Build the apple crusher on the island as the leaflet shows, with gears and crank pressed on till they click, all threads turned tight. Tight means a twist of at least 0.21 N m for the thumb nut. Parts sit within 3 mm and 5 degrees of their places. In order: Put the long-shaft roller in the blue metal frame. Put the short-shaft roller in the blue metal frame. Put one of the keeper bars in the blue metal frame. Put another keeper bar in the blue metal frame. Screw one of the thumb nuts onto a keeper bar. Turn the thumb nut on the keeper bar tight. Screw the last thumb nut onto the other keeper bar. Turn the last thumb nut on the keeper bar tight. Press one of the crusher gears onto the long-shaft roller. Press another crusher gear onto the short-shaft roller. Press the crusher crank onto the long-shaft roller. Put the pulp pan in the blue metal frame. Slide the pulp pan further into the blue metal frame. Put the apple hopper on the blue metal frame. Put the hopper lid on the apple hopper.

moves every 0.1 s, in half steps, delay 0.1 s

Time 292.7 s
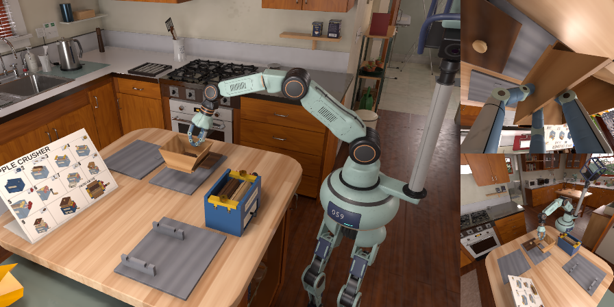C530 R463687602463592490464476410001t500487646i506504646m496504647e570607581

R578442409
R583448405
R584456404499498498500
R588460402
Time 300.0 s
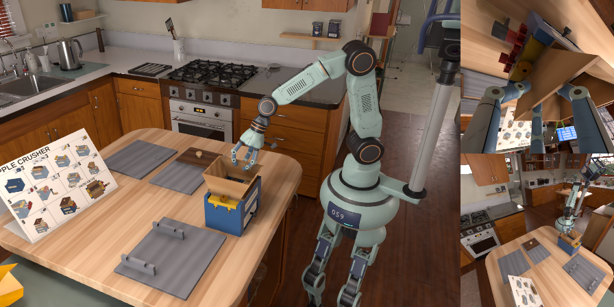C530 R511684550462591483466470411027t500479647i519511646m481511646e610583562

R507436503503498500500
R496420515504494499500
R468432549513484501500
R439458584522474499500
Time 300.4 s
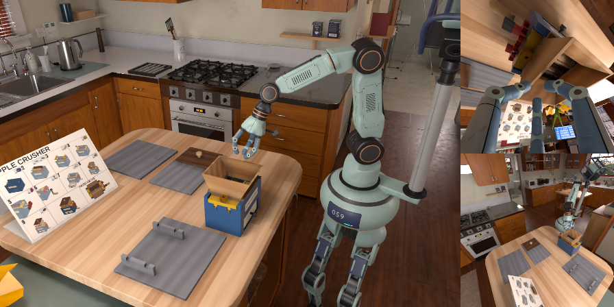C530 R509668555462592486472474408027t500479647i519511646m481511646e615582563

R423490603526470499500
R421514607530472501500
R425528609530472501500
R430536605528472502500
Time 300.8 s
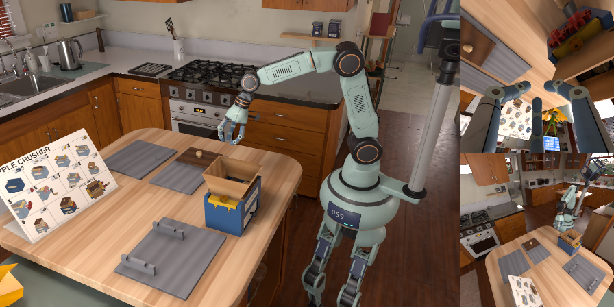C530 R493669578466594496493494400027t500479647i519511646m481511646e598587567

R433542606526472502500
R434548608523470501500
R434554608517468500500
R437556608512468499500
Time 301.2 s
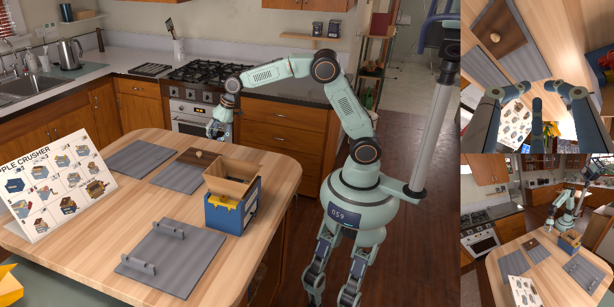C530 R479679601466594503516509402027t500479647i519511646m481511646e581597576

R440560606509468499500
R444564605506468498500
R446568604505470497500
R448572600505472497500
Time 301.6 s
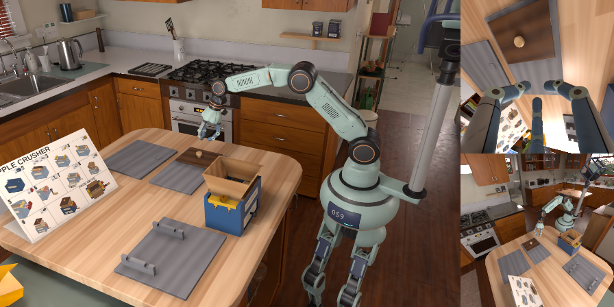C530 R469691621468595500537512408027t500479647i519511646m481511646e569609587

R456576587506474498500
R466572570506480498500
R478556542504488499500
R489542522503494500500
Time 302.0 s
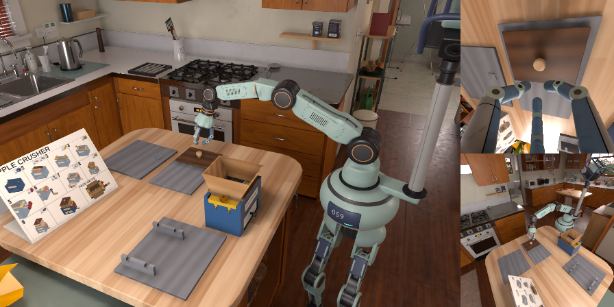C530 R460707639472596497553513416027t500479647i519511646m481511646e556635603

R496520508
R500508503
hold
hold
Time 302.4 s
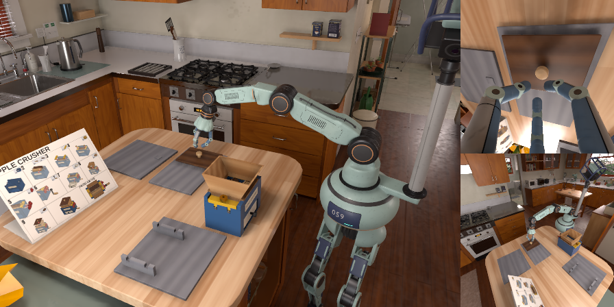C530 R460710640472596498554514417027t500479647i519511646m481511646e555637603

hold
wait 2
R500518503t500490500i508505500m492505500
R499536508
R500546510
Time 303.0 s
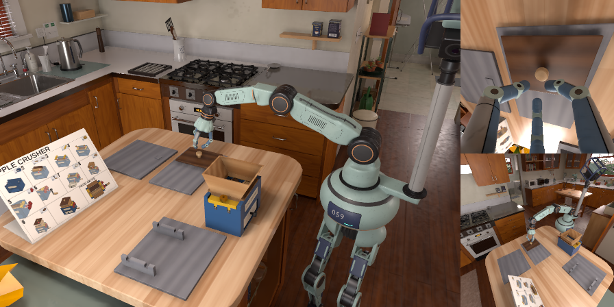C530 R460713641471596498554514417034t500475647i522512646m478513646e555637603

R500542507
R501532502
R500522500
R499516498
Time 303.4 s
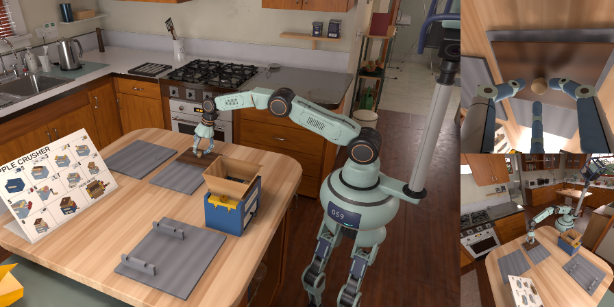C530 R460721642471596498554514417045t500469647i526515647m473516646e554641605

R500514500
R500508500
hold
R500500500
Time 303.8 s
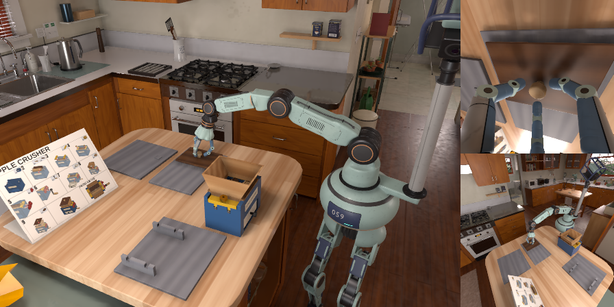C530 R460723642471596498554514417046t500469647i527516647m473516646e553642605

R500500500500498500500
hold
hold
Rt500506500i496497500m504498500
hold
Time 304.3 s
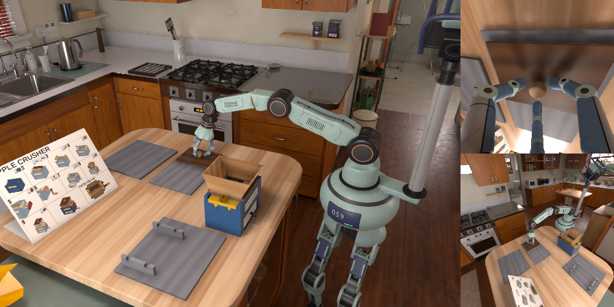C530 R460723642471596498555514417045t500469647i527516647m473516646e553642605

Rt500506500
Rt500506500i496498500m504498500
Rt500506500i496498500m504498500
Rt500506500i496498500m504498500
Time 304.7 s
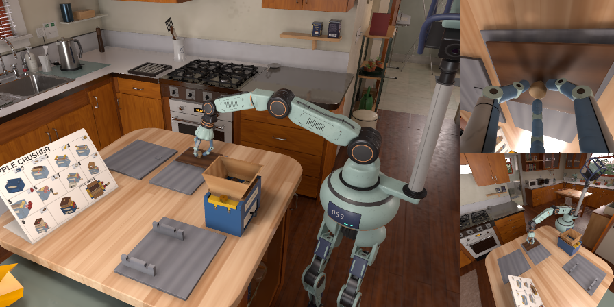C530 R460723642471596498554514417031t500479647i521512647m479513646e553642605

Rt500506500i496498500m504498500
Rt500500499i498499500m504497500
Ri500500499
Rt500506497i494496497m505497497
Rt500512496i488493495m510494495
Rt500513496i488493495
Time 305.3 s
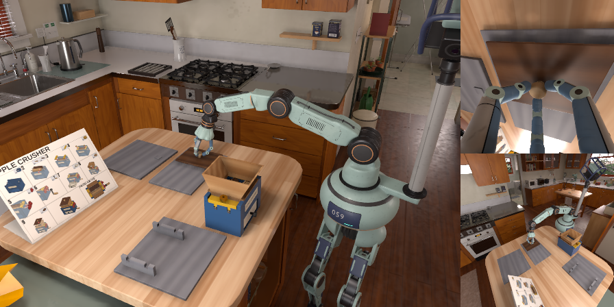C530 R460723642471596498555514417025t500481646i519511646m482511646e553642605

Rt500511496m510494495
R500492500i489492495
R500482500
R500474500i488491494m511493494
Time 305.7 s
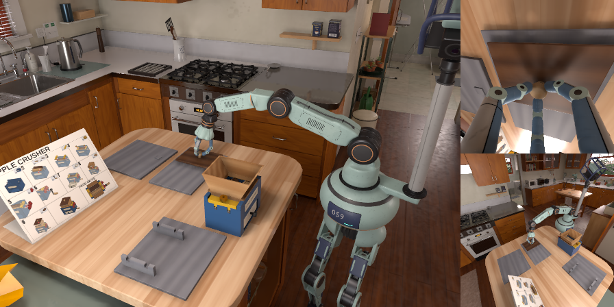C530 R460722642472596498555514417024t500483647i518511646m482511646e553642605

R502470499t500511495i487490493m512492493
R500452497t500513494i485490492m514491492
R501434492i484490491m514490492
R507412478
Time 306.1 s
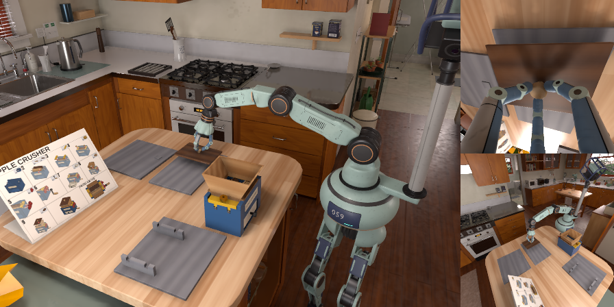C530 R460714642471596498554514417023t500483647i518511646m483511646e554639604

R512398462m513490493
R519392443
R524398427
R528410414
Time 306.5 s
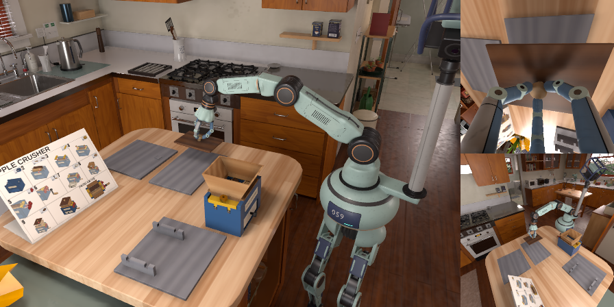C530 R463690630471596498554515417023t500483647i518511646m483511646e561622596

R531418405
R534428398
R535434397
R539440395
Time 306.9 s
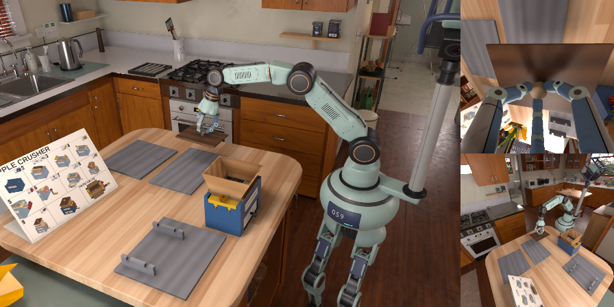C530 R470674608471596498554515417023t500483647i518511646m483511646e571606583

R542448392
R544454389
R547456386
R547462386497498500500
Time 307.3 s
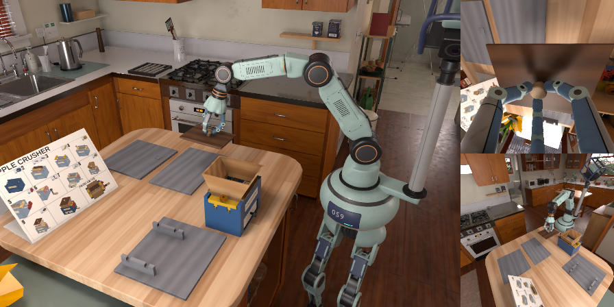C530 R478665587471596498554515417023t500483647i518511646m483511646e580597574

R550466387
R551474388
R553478387
R556486388
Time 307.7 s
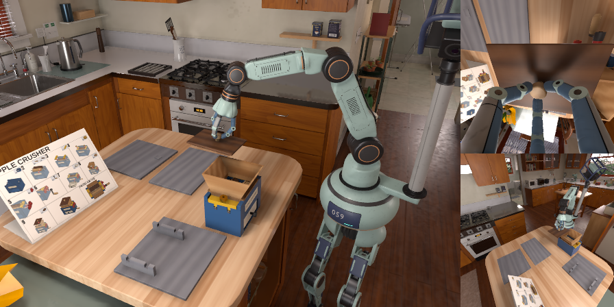C530 R488658563471596497555515418023t500483647i518511646m483511646e593590564

R555492390
R552506400
R543516421
R529526448
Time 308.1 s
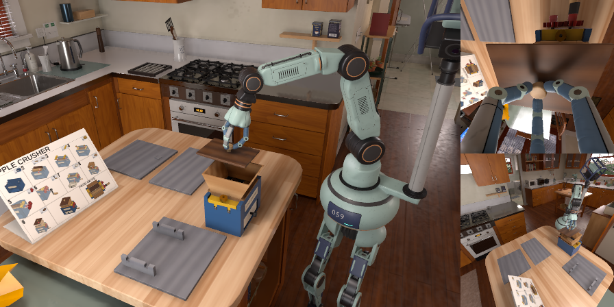C530 R500658540471596498555515418023t500483647i518511646m483511646e602586558

R515526472
R505518489
hold
hold
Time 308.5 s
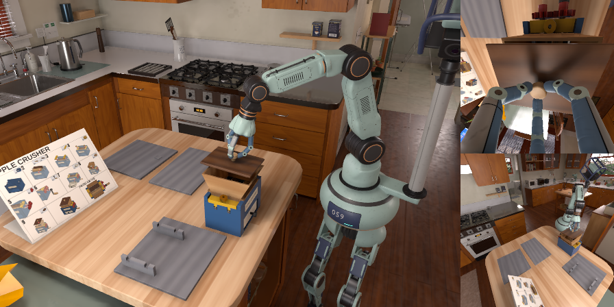C530 R502663534471596497555514418023t500483647i518511646m483511646e604586557

Ri485489492
hold
hold
hold
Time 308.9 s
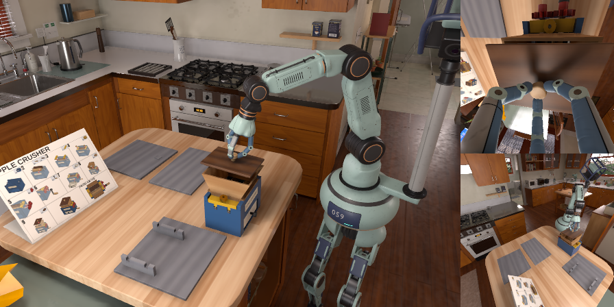C530 R502663534471596497555514418023t500483647i518510646m483511646e604586557

R501508502
R500518503
R498518504502500499500
R498512501
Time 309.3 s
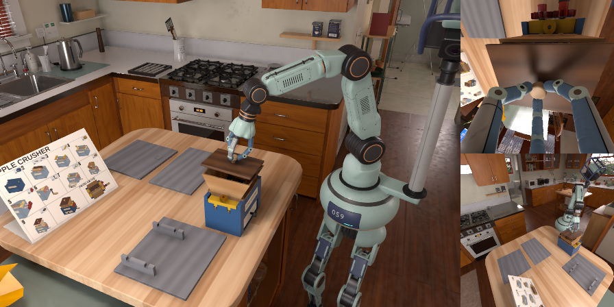C530 R502666535471596497555514418023t500483647i518510646m483511646e603586557

hold
R500500500
hold
hold
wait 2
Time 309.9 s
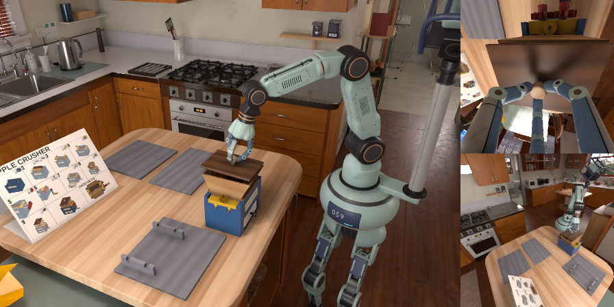C530 R502666535472596498555514418023t500483647i518510646m483511646e603586556

hold
R502500499500502500500
R503506500
R501508502500502500500
R501508502
R503508500
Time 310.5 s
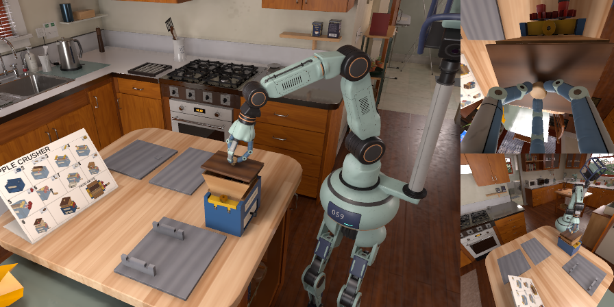C530 R502668535471596498554514417023t500483647i518510646m483511646e603586556

R506504501
R506500501
R506500501
R504502502
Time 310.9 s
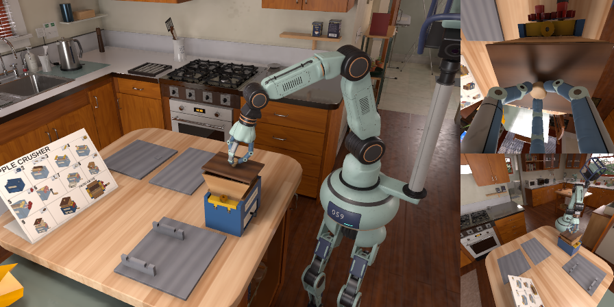C530 R503669535472596498554514417023t500483647i518510646m483511646e603586556

hold
R500500500500500497500m513489493
R499502498502500496500
R499504498502500496500
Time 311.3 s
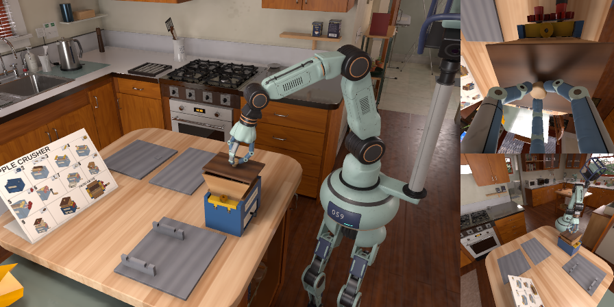C530 R504669535472596498554514417023t500483647i518510646m483511646e603586556

R499506498504500495500
R497506500503500493500
R496508498503500493500
R496506498504500495500
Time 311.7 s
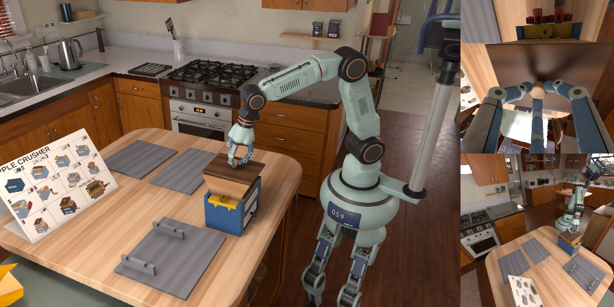C530 R503671535476597500555514417023t500483647i518510646m483510646e600587555

hold
R499504498
hold
R500498500
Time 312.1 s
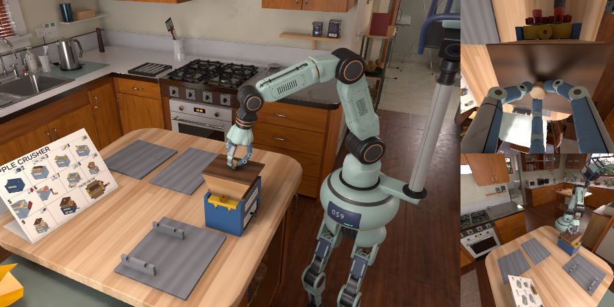C530 R503671535478598502555514418023t500482647i518510646m483510646e598588555

R500500500
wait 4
R500502500t500513494i487491493m512491493
R501502502t500506497i494496497m506496497
Rt500499500i501500500m499500500
Rt500497500i502501500m498501500
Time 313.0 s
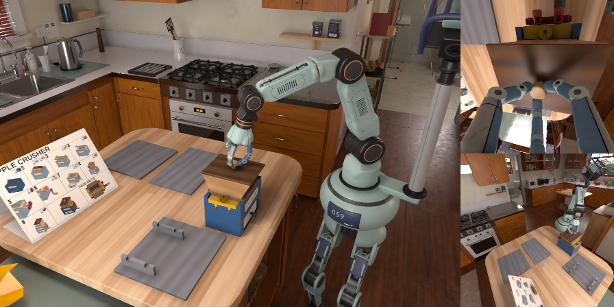C530 R503671535478598502555514418025t500481647i519511646m481511646e599588555

R500502500t500496500i504502500m496502500
Rt500485499i512507500m489507500
Rt500481499i516509500m484510500
Rt500486500i511506501m489506501
Ri505503500
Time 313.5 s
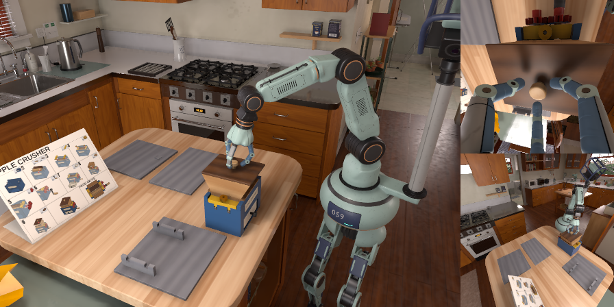C530 R503672535478598502555514418058t500463646i532518646m468519646e599588555

Rm499500500
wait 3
R500494500
R500484500
R500474500
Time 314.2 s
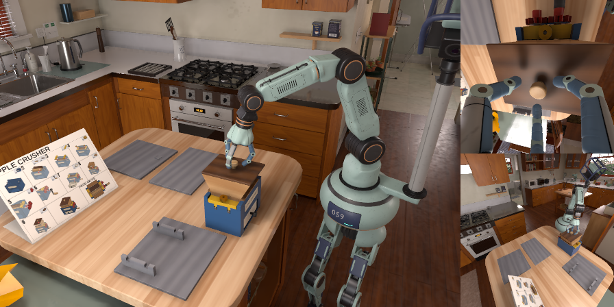C530 R503671535478598502555514418060t500462647i533519646m467519646e599588555

R500470500
R514464502498500501500
R530454508497500502500
R560454516493498505500
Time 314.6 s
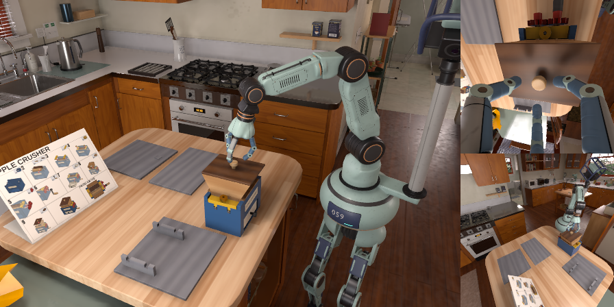C530 R506662536477597501555513418060t500462647i533519646m467519646e604586556

R590462524490498507500
R606472529491498509500
R604480527493498507500
R585488521495498503500
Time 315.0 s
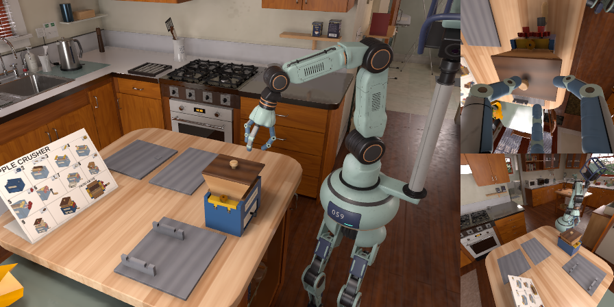C530 R526655541471596494555512418060t500462647i533519646m467519646e629580563

R565492516497498502500
R537496511498500501500
R515500504
hold
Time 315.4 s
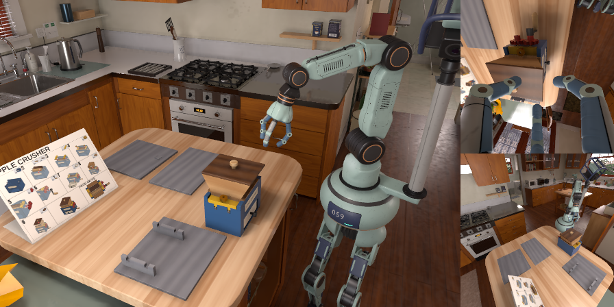C530 R536654543469595492556511418060t500462647i533519646m467519646e639580565

hold
hold
hold
hold
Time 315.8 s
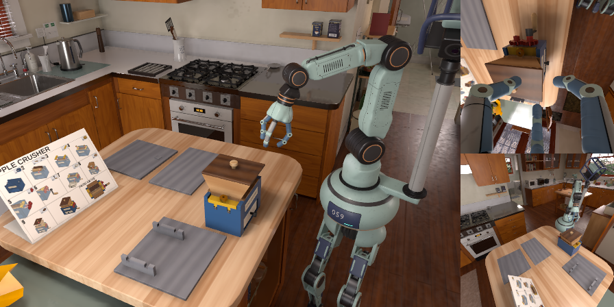C530 R535654543470595492556511418060t500462647i533519646m467519646e639580565

hold
hold
hold
hold
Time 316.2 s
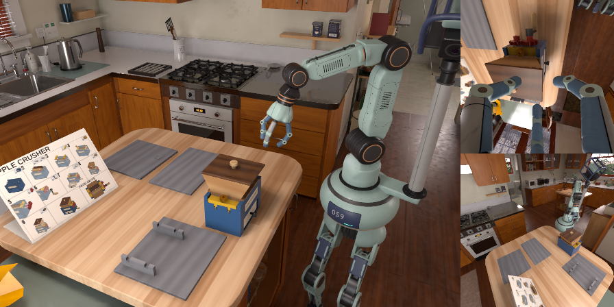C530 R535654543470595492556511418060t500462647i533519646m467519646e639580565

hold
hold
hold
hold
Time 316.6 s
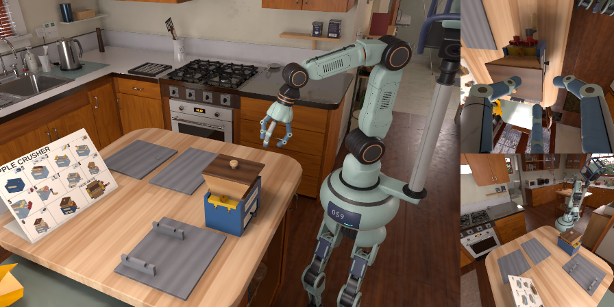C530 R535654543470595492556511418060t500462647i533519646m467519646e639580565

done
